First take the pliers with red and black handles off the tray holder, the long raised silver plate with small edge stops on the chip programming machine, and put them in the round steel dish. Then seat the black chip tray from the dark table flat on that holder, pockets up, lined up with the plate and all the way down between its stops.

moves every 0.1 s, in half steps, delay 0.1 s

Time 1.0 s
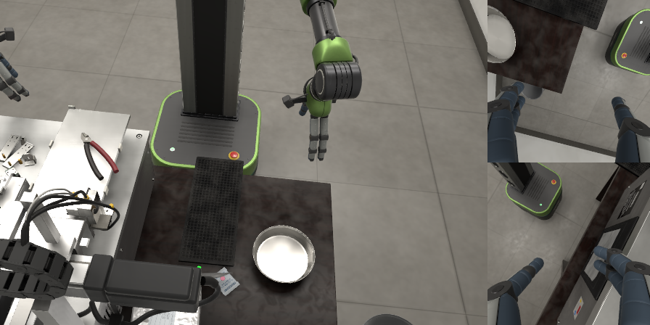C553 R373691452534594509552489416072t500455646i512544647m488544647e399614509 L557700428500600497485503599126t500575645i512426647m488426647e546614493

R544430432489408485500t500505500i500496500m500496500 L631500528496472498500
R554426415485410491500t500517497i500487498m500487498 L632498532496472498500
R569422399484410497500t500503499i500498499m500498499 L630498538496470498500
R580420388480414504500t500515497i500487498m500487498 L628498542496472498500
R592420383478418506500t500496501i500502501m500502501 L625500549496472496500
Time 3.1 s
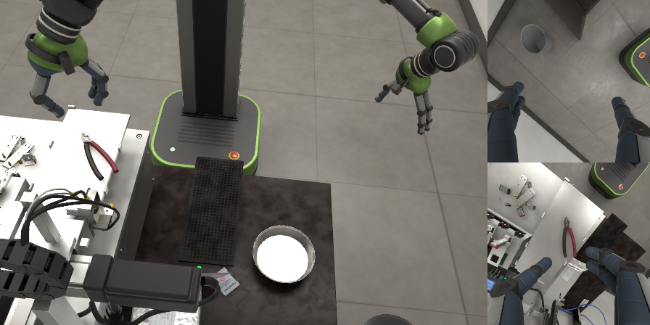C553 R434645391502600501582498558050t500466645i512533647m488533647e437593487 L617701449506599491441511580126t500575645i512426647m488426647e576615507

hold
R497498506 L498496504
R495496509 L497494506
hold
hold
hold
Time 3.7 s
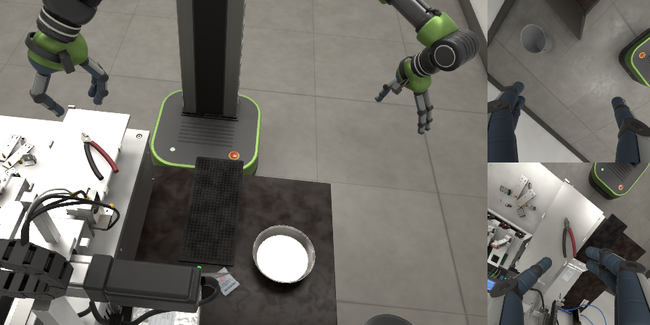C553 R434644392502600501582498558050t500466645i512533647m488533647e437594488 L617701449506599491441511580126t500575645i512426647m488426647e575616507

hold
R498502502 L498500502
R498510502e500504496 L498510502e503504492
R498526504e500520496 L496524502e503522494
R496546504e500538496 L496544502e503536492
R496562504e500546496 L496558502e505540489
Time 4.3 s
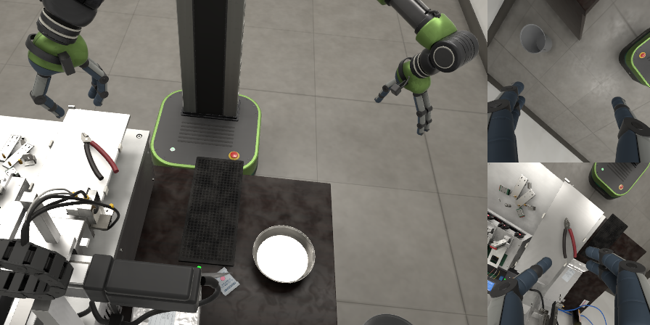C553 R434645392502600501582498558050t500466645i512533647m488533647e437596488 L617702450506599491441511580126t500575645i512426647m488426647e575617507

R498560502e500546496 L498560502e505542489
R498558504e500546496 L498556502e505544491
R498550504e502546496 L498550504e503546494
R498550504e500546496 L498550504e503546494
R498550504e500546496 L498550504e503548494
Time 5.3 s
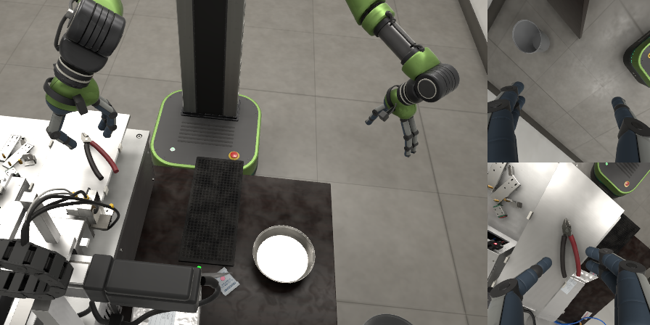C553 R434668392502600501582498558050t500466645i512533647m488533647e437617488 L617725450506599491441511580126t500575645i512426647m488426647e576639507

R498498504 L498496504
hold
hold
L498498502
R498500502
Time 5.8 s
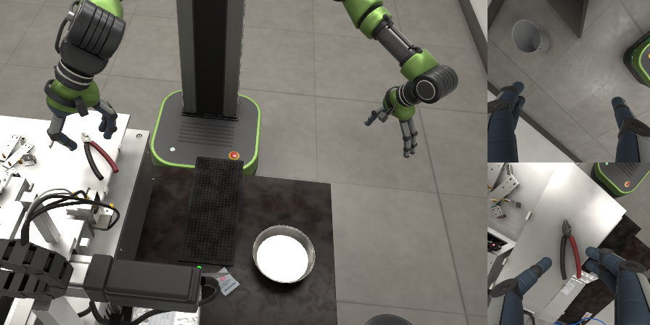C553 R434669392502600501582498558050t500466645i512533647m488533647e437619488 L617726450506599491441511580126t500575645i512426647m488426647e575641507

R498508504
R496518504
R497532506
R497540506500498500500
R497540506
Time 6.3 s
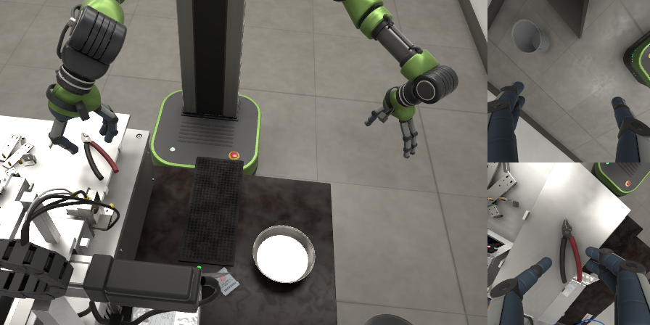C553 R434673392502600501582498558050t500466645i512533647m488533647e437619488 L617726450506599491441511580126t500575645i512426647m488426647e575641507

R499534506
R498528504
R498524504
R498516504
hold
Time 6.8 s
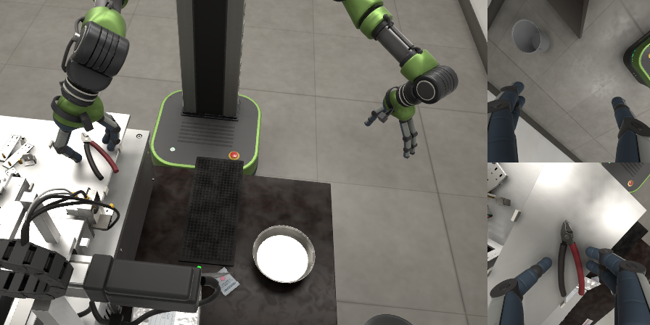C553 R434679392501600501581498558050t500466645i512533647m488533647e437620488 L617726450506599491441511580126t500575645i512426647m488426647e575641507

hold
Rt500499501
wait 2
R498504504t500504501i500495500m500495500
R498500504t500505500
Ri500495500m500495500
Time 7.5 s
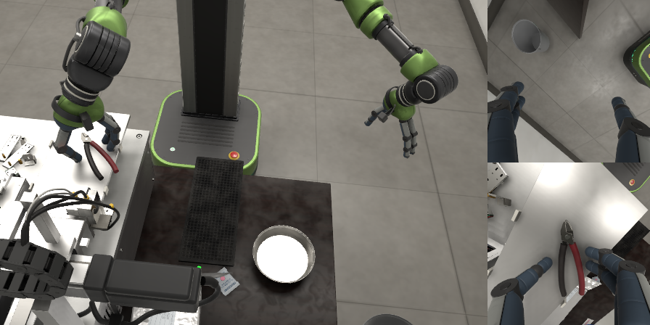C553 R434679392501600501581499558047t500467646i512531647m488531647e437620488 L617726450506599491441511580126t500575645i512426647m488426647e575641507

Rt500506500i500495500m500495500
R500500504500494498500t500505500i500495500m500495500
R502500504500486498500t500505500i500495500m500494500
R506500501500476498500t500505500i500495500m500494500
R508500497500470498500t500505500i500495500m500494500
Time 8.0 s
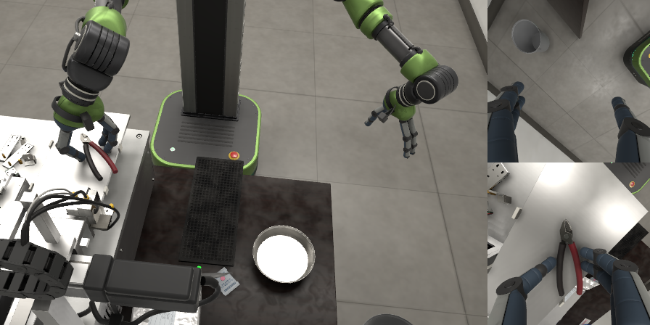C553 R434679392501600501580499560035t500473646i512525647m488525647e437621489 L617726450506599491441511580126t500575645i512426647m488426647e575641507

R509500493500464500500t500499500i500495500m500500499
R511500491500458500500t500499500i500494500m500500499
R511500491500456500500t500504499i500498499m500495499
R511500489500454500500t500509498i500497499m500493499
R509500489500456498500t500512497i500496498m500492498
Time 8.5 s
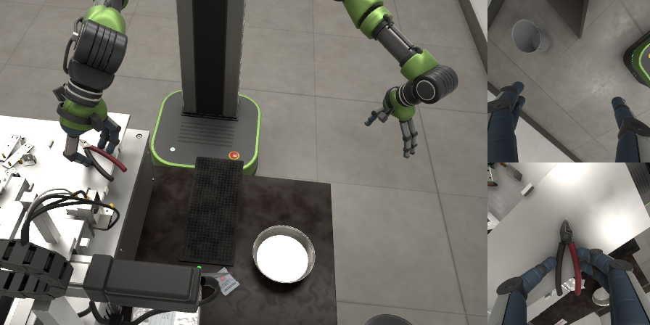C553 R437679390501600501559498580031t500473646i512520647m488523647e437623490 L617726450506599491441511580126t500575645i512426647m488426647e575641507

R509500489500456498500t500508498i500496499m500494499
R507500489500458498500t500506499
R507500489500460500500
R505500491500466500500
R506500495500474500500
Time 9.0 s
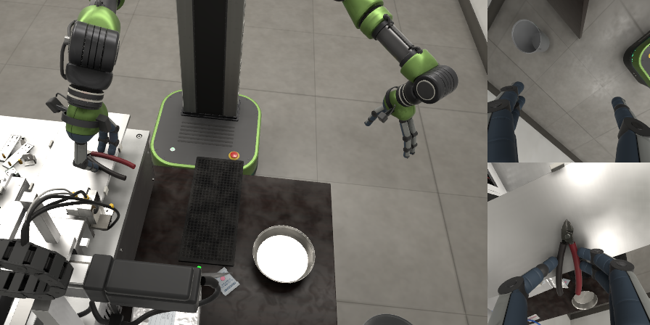C553 R439679387501600502533498594030t500475646i512521647m488523647e435622489 L617726450506599491441511580126t500575645i512426647m488426647e575641507

R502500498500484500500
hold
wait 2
R498500504t500504499i500497499m500495499
Rt500501500i500499500m500498500
Rt500499500i500501500m500501500
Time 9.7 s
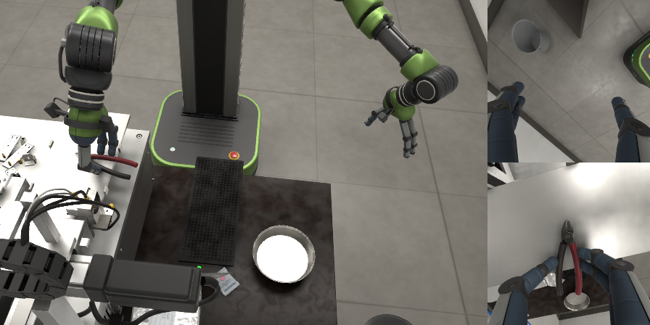C553 R439679386500600502524498597030t500475646i512521647m488523647e435621489 L617726450506599491441511580126t500575645i512426647m488426647e575641507

Rt500498500i500502500m500502500
Rt500497500i500504500m500504500
Rt500495500i500505500m500504500
Rt500489500i500511500m500509500
Rt500488500m500507500
Rt500490499m500505499
Rt500493499i500502499
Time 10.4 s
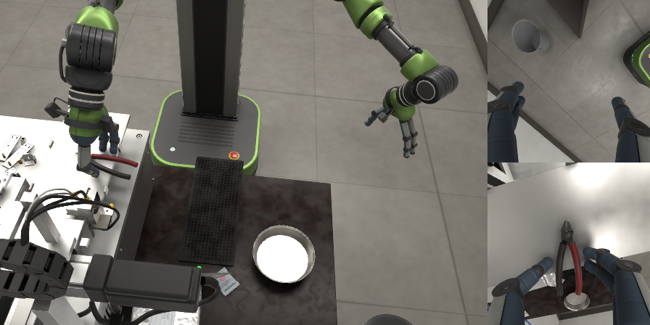C553 R440679386500600502524498597045t500468645i512530647m488531647e435622489 L617726450506599491441511580126t500575645i512426647m488426647e575641507

Rt500496500
R502492502498506496500
R506488501497510492500t500500501
R518486496497512492500t500504500
R528488493499508494500t500506500
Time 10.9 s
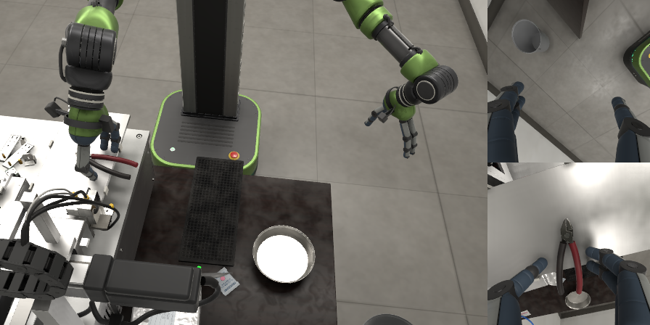C553 R440678386502600501526498596057t500459645i512533646m488534646e435622489 L617726450506599491441511580126t500575645i512426647m488426647e575641507

R537492489
R539494488500502498500
R531502491
R522508496t500501500
R512514499
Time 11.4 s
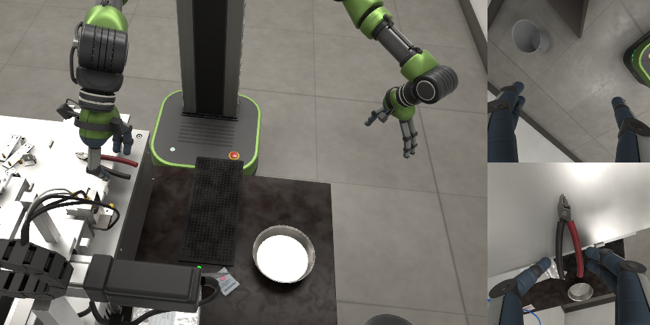C553 R447677383505600501530498595052t500465645i512533646m488534646e438616486 L617726450506599491441511580126t500575645i512426647m488426647e575641507

R504516502
R498512504
hold
hold
hold
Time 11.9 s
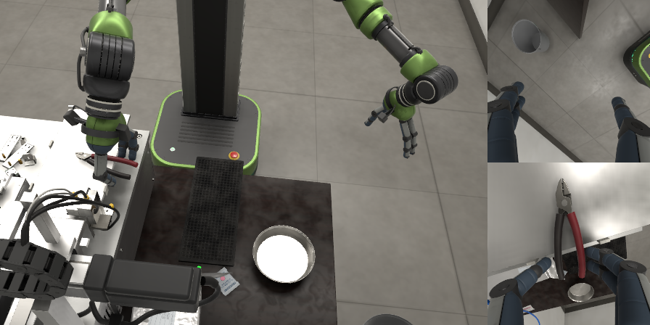C553 R449680383505600501530498595051t500465645i512533646m488534646e439613485 L617726450506599491441511580126t500575645i512426647m488426647e575641507

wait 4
Rt500504500i500496500m500496500
Rt500505500m500495500
Ri500496500
Rt500505500i500496500m500495500
Rt500505500i500496500m500495500
Rt500505499m500496499
Rt500519494i500486496m500485496
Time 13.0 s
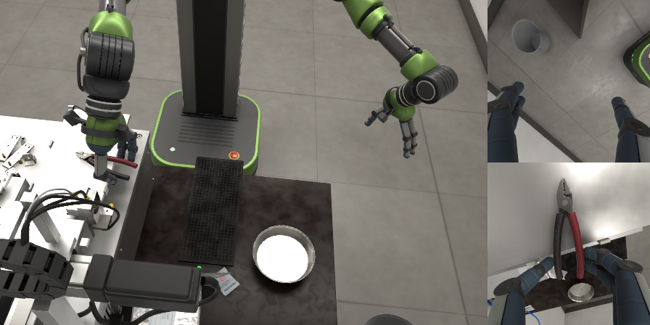C553 R449680383505600501530498595042t500470646i512529646m488529647e439613485 L617726450506599491441511580126t500575645i512426647m488426647e575641507

Rt500531487i500476492m500475492
Rt500534484i500473490m500472490
Rt500534485i500471490m500471490
hold
Rt500532486
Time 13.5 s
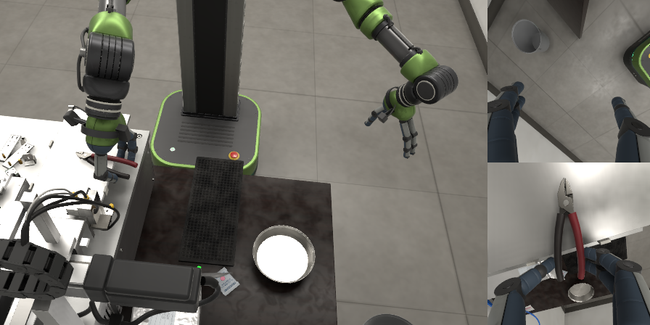C553 R449681383505600501530498595038t500474644i512528646m488529646e439613485 L617726450506599491441511580126t500575645i512426647m488426647e575641507

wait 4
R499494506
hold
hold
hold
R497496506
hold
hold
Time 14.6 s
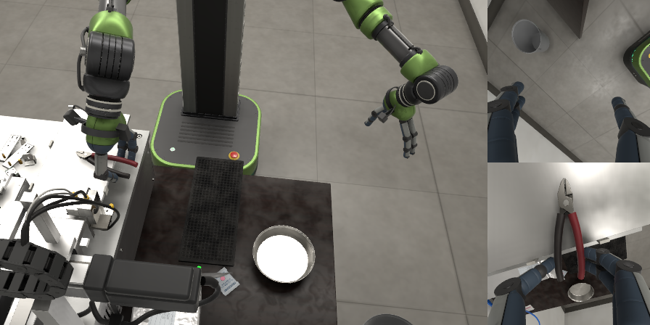C553 R449680383505600501530498595038t500474644i512528646m488529646e439613485 L617726450506599491441511580126t500575645i512426647m488426647e575641507

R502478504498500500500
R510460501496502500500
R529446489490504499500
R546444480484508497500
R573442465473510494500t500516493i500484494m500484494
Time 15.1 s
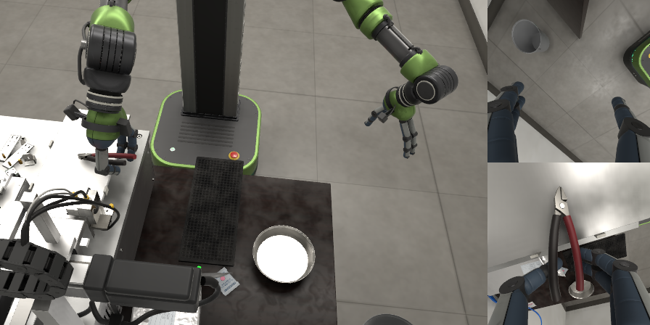C553 R450676382505600499531500595001t500494637i512511641m488511641e440614486 L617726450506599491441511580126t500575645i512426647m488426647e575641507

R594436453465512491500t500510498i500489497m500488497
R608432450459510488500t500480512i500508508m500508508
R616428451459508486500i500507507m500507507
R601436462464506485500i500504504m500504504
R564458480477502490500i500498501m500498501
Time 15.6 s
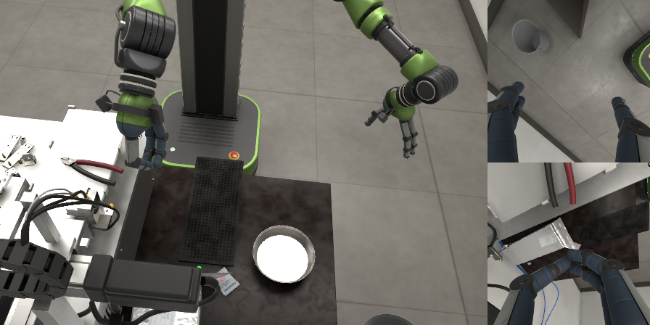C553 R467664373509597478537517591000t500494640i512507644m488507644e449612486 L617726450506599491441511580126t500575645i512426647m488426647e575641507

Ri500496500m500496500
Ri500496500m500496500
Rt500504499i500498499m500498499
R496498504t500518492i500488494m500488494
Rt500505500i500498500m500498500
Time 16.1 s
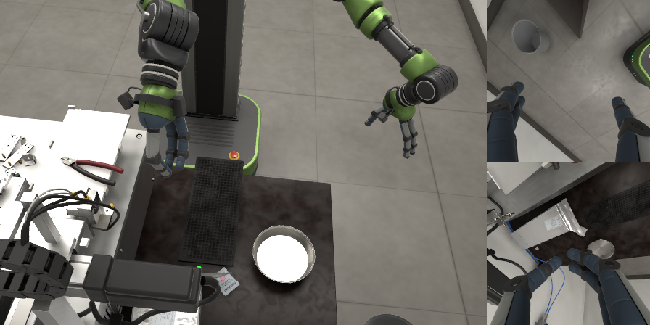C553 R478658368514593466540526588008t500481645i512506646m488506646e452611487 L617726450506599491441511580126t500575645i512426647m488426647e575641507

Rt500501502i500500502
Rt500497504m500503503
Rt500498501i500509501m500510501
R485500509504500502500t500491500i500517500m500517500
R469504513508498503500t500482500i500524500m500524500
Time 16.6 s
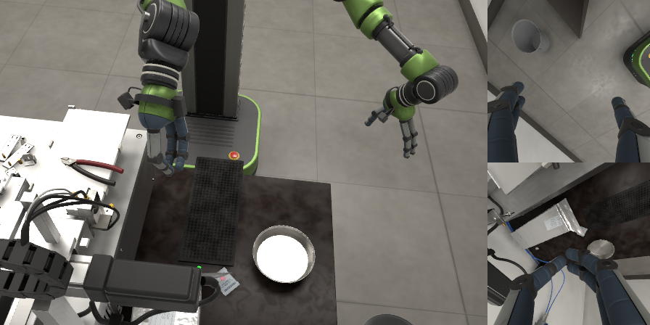C553 R478658368514593466540526588001t500487646i512505647m488505646e452611487 L617726450506599491441511580126t500575645i512426647m488426647e575641507

R448512519515496507500t500480500i500523500m500523500
R430518525521494508500i500516500
R412522530525492510500
R401524533529494511500
R397526536531494511500
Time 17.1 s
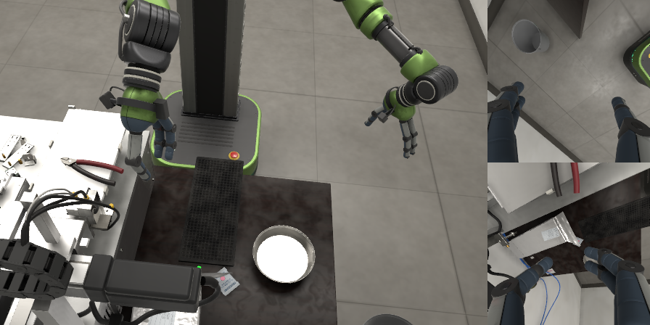C553 R468661372510597476536519591049t500466646i512532647m488532646e448612486 L617726450506599491441511580126t500575645i512426647m488426647e575641507

R397528536533494513500
R399528534529494511500
R403526533525496510500
R408526531517498506500
R414526528
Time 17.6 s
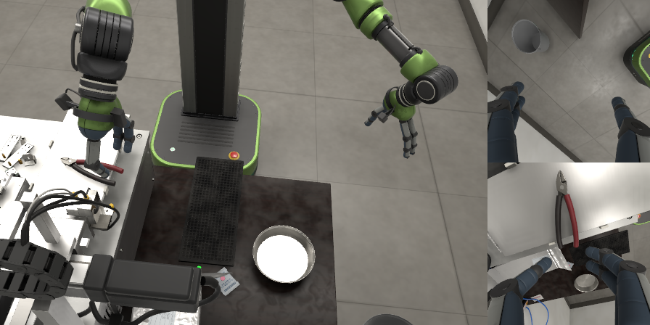C553 R447667378503600498531502595050t500466645i512533647m488533646e439608483 L617726450506599491441511580126t500575645i512426647m488426647e575641507

R426524525504500502500
R438520522
R459512516
hold
hold
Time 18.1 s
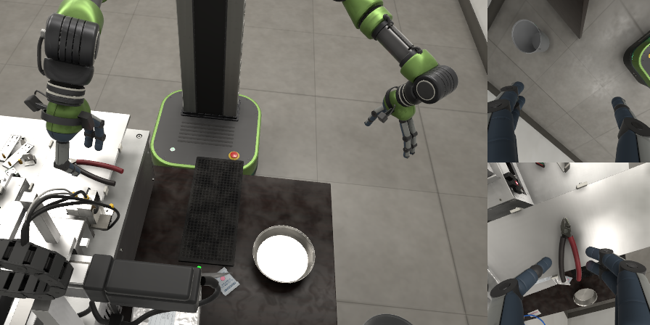C553 R433672382501600502531498595050t500466645i512533647m488533646e432615485 L617726450506599491441511580126t500575645i512426647m488426647e575641507

hold
hold
hold
hold
R496498502
hold
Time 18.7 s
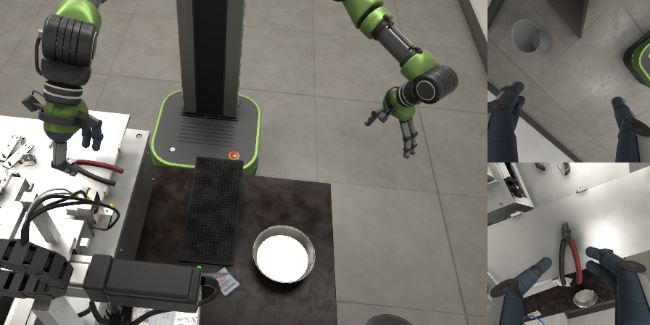C553 R432672382501600502531498595050t500466645i512533647m488533646e432615485 L617726450506599491441511580126t500575645i512426647m488426647e575641507

hold
hold
R498506504
R501514506500498500500
R501524506
R501528508
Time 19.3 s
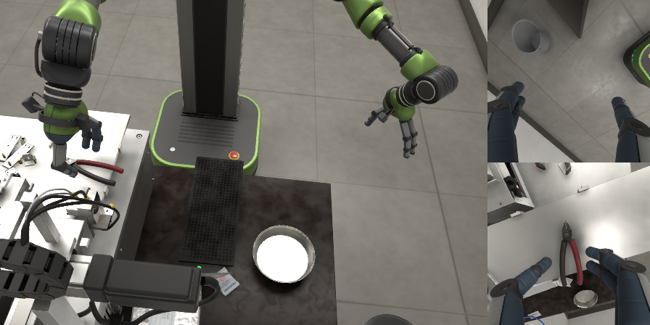C553 R432673382501600502531498595050t500466645i512533647m488533646e432614485 L617726450506599491441511580126t500575645i512426647m488426647e575641507

R501528506
R499522506
R498514504
hold
hold
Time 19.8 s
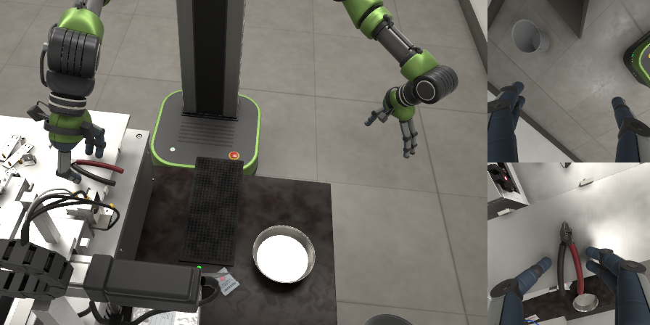C553 R432679382501600502530498595050t500466645i512533647m488533646e432614485 L617726450506599491441511580126t500575645i512426647m488426647e575641507

Rt500504500i500496500m500496500
Rt500505500i500495500
Ri500495500m500496500
Rt500505500i500495500m500496500
Rt500505500i500495500m500496500
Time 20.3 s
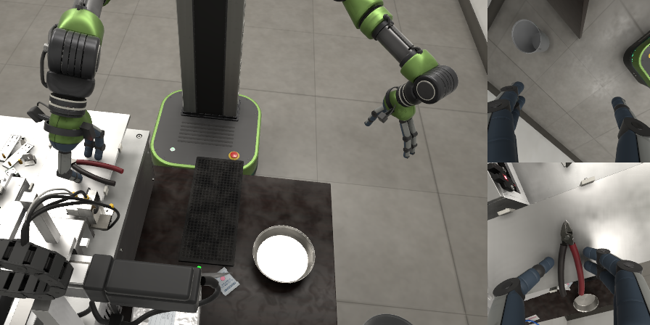C553 R432679382501600502530498595042t500470645i512529647m488530646e432614484 L617726450506599491441511580126t500575645i512426647m488426647e575641507

Rt500505500i500495500m500496500
Rt500505500i500495500m500496500
Rt500505500i500495500m500496500
Rt500505500i500495500m500499500
Rt500499500i500495500m500501500
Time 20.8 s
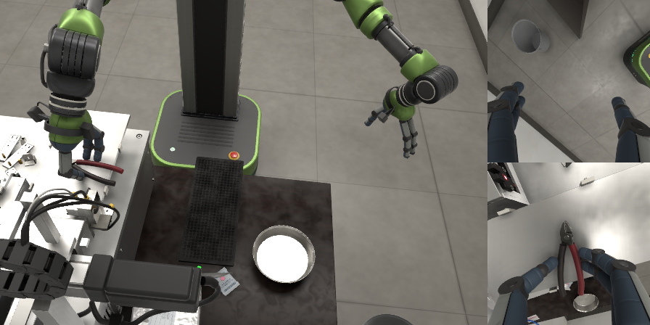C553 R432679382501600502530498595031t500476646i512522647m488526647e432614484 L617726450506599491441511580126t500575645i512426647m488426647e575641507

Rt500502499i500499499m500498499
Rt500505498i500497498m500495499
R499500506t500507498
R505498510500498500500i500496499
R513498515500496500500t500505499
R524498520500494500500
R532498523498492500500
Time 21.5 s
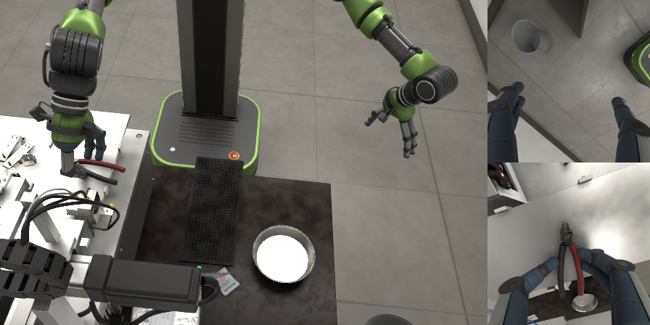C553 R433679383501600502530498595029t500476645i512521646m488525646e432615485 L617726450506599491441511580126t500575645i512426647m488426647e575641507

R532498521
R526498520500494500500
R515500513
R507500509
hold
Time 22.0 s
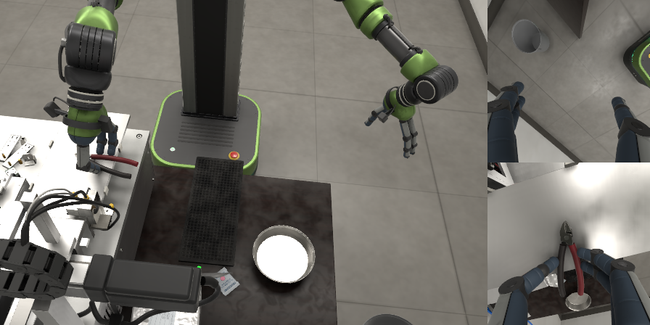C553 R439679386500600502525498597029t500476645i512521646m488525646e435621489 L617726450506599491441511580126t500575645i512426647m488426647e575641507

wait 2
Rt500504499i500498499m500497499
Rt500501500i500499500m500499500
Rt500499500i500501500m500501500
Rt500498500i500502500m500502500
Rt500496500i500504500m500504500
Rt500496500i500505500m500505500
Rt500490500i500510500m500507500
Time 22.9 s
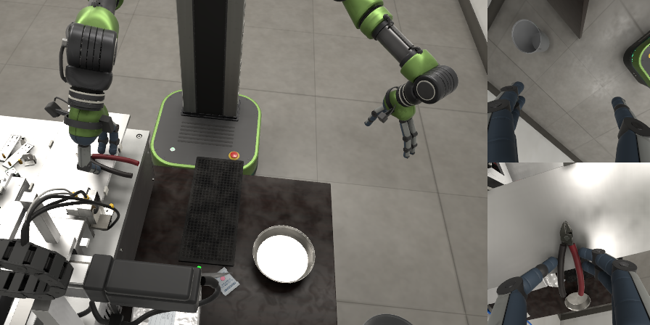C553 R439679386500600502525498597033t500475645i512523646m488527646e435622489 L617726450506599491441511580126t500575645i512426647m488426647e575641507

Rt500489500m500505500
Rt500490500
Rt500493500i500503500
R498496502
R502492502498500496500t500498501
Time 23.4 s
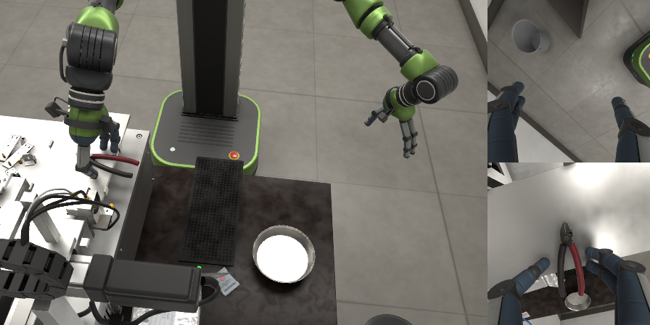C553 R440679386500600502525498597053t500463645i512532646m488533646e435622489 L617726450506599491441511580126t500575645i512426647m488426647e575641507

R508486501495500492500t500500501
R518486498t500504500
R526488496497502494500
R535492493t500504500
R539496492
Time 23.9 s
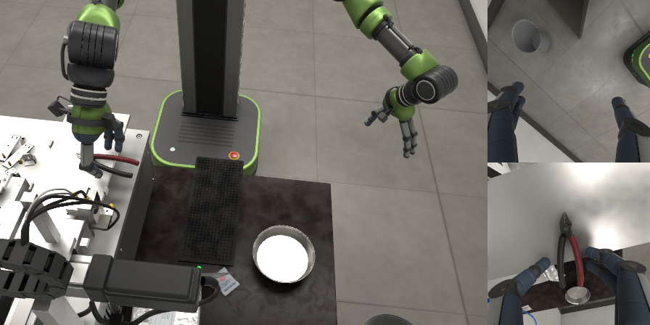C553 R443677385504600500526499597052t500464645i512533646m488533646e435622489 L617726450506599491441511580126t500575645i512426647m488426647e575641507

R534502495
R526506498
R514512501
R504514502
R498512504
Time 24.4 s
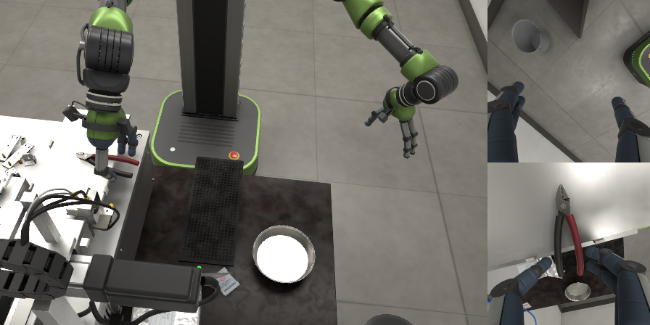C553 R449679384504600500526499597050t500466646i512533646m488533646e439617487 L617726450506599491441511580126t500575645i512426647m488426647e575641507

hold
hold
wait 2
Rt500504500i500496500m500496500
Rt500505500m500495500
Rt500505500i500496500
